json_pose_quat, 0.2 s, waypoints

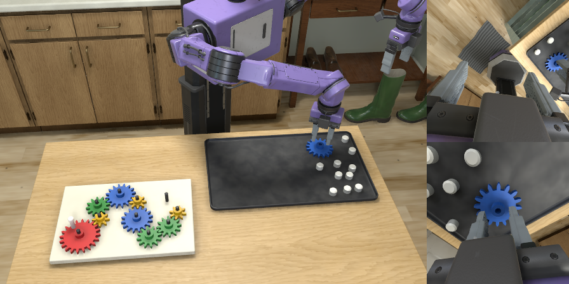R 508 -40 922, 0 0 -100, -90 -44 0, 36. L 556 211 1125, 0 0 -100, 0 -100 0, 94. Base. Camera 1094 -1007 1912, -55 48 -68, 66 75 -1
{"right": {"position": [0.508, -0.040, 0.922], "rotation": [0.000, 0.849, -0.528, 0.002], "gripper": 0.036}, "left": {"position": [0.556, 0.211, 1.125], "rotation": [0.000, 1.000, 0.000, 0.000], "gripper": 0.094}, "base": [0.000, 0.000, 0.000]}

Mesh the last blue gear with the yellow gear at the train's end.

{"right": {"position": [0.508, -0.041, 0.907]}}
